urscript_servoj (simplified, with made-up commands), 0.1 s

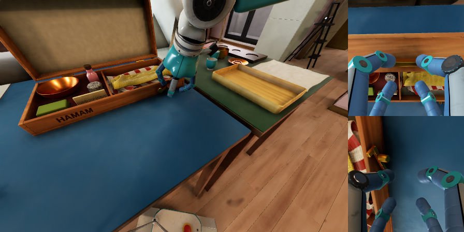R joints 82 20 -86 91 -120 60 101, 467 58 71, 33 28 -90, -94 13 -30, 42, tips 0 -28 123, 28 0 123, 0 27 123, -28 0 123. L joints 100 45 -81 32 -88 94 1, 649 386 322, 13 12 -98, 99 -11 12, 38, tips 0 26 123, 26 0 123, 0 -26 123, -26 0 123. Torso joints 419. Base. Head 8 45. Camera 158 12 253, 70 10 -71, 14 -99 0
right: servoj([1.4294, 0.3561, -1.5065, 1.5846, -2.1007, 1.0445, 1.7553])
right: rq_move(171)
right: set_thumb([0.000, -0.028, 0.123])
right: set_index([0.028, 0.000, 0.123])
right: set_middle([0.000, 0.027, 0.123])
right: set_ring([-0.028, 0.000, 0.123])
left: servoj([1.7411, 0.7774, -1.4186, 0.5567, -1.5287, 1.6367, 0.0232])
left: rq_move(178)
left: set_thumb([0.000, 0.026, 0.123])
left: set_index([0.026, 0.000, 0.123])
left: set_middle([0.000, -0.026, 0.123])
left: set_ring([-0.026, 0.000, 0.123])
set_torso([0.419])
set_base([0.000, 0.000, 0.0000])
set_head([0.1403, 0.7841])

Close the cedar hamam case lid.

right: set_thumb([0.000, -0.027, 0.123])
right: set_ring([-0.027, 0.000, 0.124])
left: servoj([1.7048, 0.7973, -1.4172, 0.6120, -1.5290, 1.6022, 0.0534])
left: rq_move(195)
left: set_thumb([0.000, 0.021, 0.123])
left: set_index([0.021, 0.000, 0.123])
left: set_middle([0.000, -0.021, 0.123])
left: set_ring([-0.020, 0.000, 0.123])
set_base([0.000, 0.000, -0.0001])
